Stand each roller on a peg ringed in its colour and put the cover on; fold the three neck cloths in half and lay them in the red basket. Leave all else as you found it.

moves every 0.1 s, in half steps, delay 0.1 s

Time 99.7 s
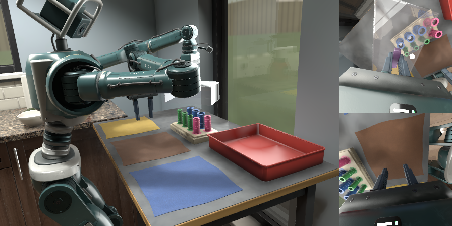C516 R476573494500600500408500461042e513528429 L526551549500600500454500411016e461514580

L497498464500528500500
L499498464500528500500
L499498466500528500500
L497498466500528500500
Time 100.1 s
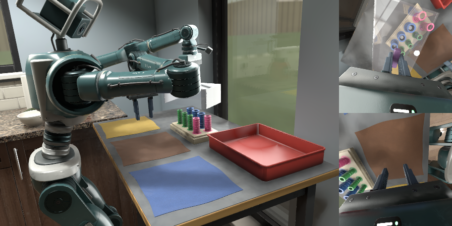C516 R476573494500600500408500461042e513528429 L526551541500600500435500424016e462513576

L497498464500528498500
L497500464500528498500
L499500464500528500500
L499502464500528500500
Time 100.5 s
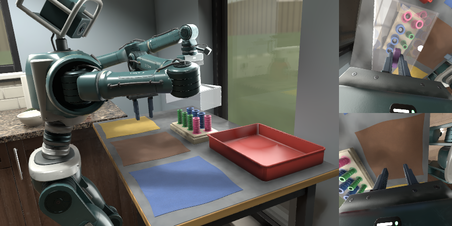C516 R476573494500600500408500461042e513528429 L525551533500600500420500440016e464514572

L497506466500526500500
L498526472500522500500
L500546480500516500500
L499556490500508500500
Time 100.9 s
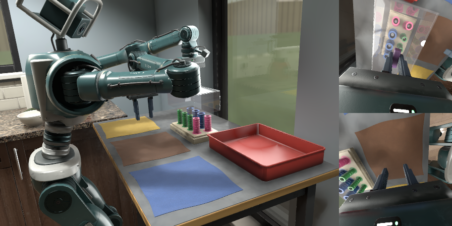C516 R476573494500600500408501461042e513528429 L525554526500600500410500456016e465515568

L500556498e503526508
L500548500e501520508
L500538500e502516504
L500524500e500510504
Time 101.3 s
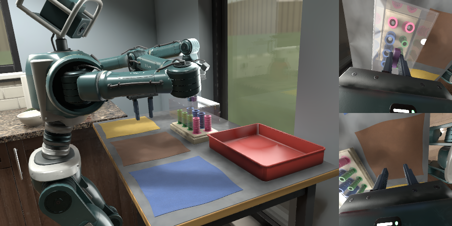C516 R476573494500600500408501461042e513527429 L525566524500600500408500460016e466521569

L500514502
hold
hold
hold
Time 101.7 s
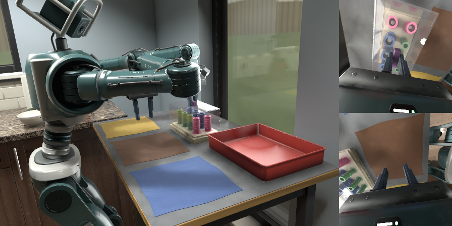C516 R476573494500600500408500461042e513527429 L525570524500600500409500460016e466523570

L500504498
L500508498498502502500
L500508498
L500506500
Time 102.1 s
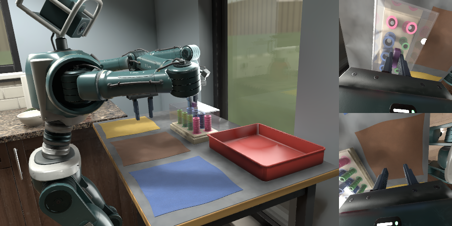C516 R476573494500600500408500461042e513527429 L525572524499600499408499460016e466524570

L500506500
L500508500
L500508500
L500508500
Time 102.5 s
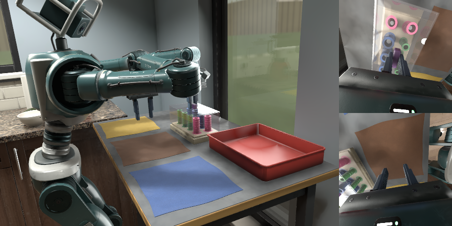C516 R476573494500600500408501461042e513527429 L525573524499600499408499460016e466525570

L500510500
L500510500
L500508500
L500506500
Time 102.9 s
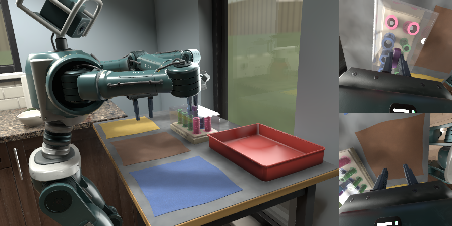C516 R476573494500600500408501461042e513527429 L525576524499600499408499460016e466526570

L498506500
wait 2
L500504500500500500490
L500502500500500500534
L500500500
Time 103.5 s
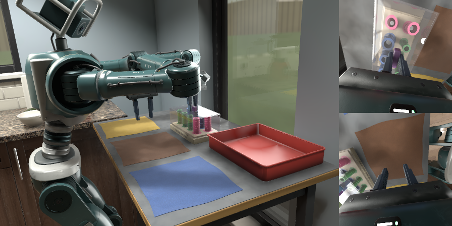C516 R476573494500600500408501461042e513527429 L525576524500600499408499460016e466526570

hold
hold
hold
hold
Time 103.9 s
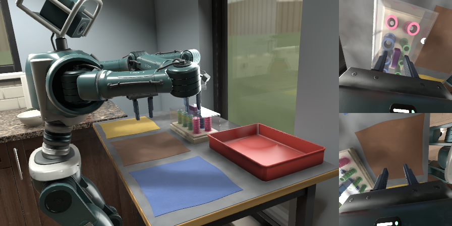C516 R476573494500600500408500461042e513527429 L525576524500600499408499460049e466526570

hold
hold
R500496502500500500503 L500488500
R498492504500502500500 L498472500
R499484506500504500500 L498448500
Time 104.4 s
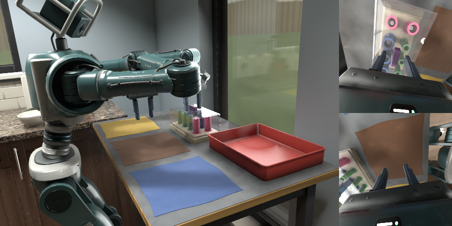C516 R476572494500600500408501461045e513527429 L525574524500600499408499460050e466526570

R497476508500504502500 L494430505
R497474510500504502500 L479428514500502500500
R499474512500506500500 L460438528500504500500e482464542
R499472512500506500500 L443458537500506500500
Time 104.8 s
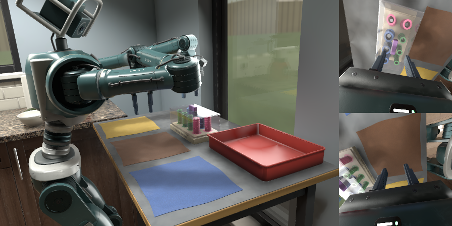C516 R476567496500600500407500464045e514525431 L522560526500600499408499461050e465520572

R497472512500506500500 L432476544502506502500
R497472512500506500500e499476514 L428486548500506502500
R497474510500504500503e499474514 L428488548500508500500e450482575
R499474512500504500500 L428488548500508500500e448474569
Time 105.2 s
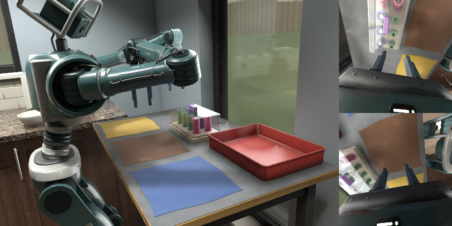C516 R475561499500600500405500469046e514520435 L507554536500600499406500466050e458517587

R499472510500506500500 L426486547500506502500e447484563
R499472510500506500500 L428488547500506502500
R497472510500506500500 L428486548500508500500e441492557
R497472512500506500500e495468510 L428486548500508500500e436490554
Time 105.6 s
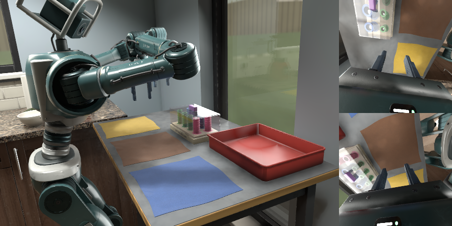C516 R475555501500600500404500473048e513516437 L491551547500600500404500471050e446513602

R497474510500506500500e490458505 L428488547500508502500e438496548
R499476510e492468503 L436490544500506502500
R499480508500504500500 L445490537500504502500
R499486506 L462492525500504502500e462496521
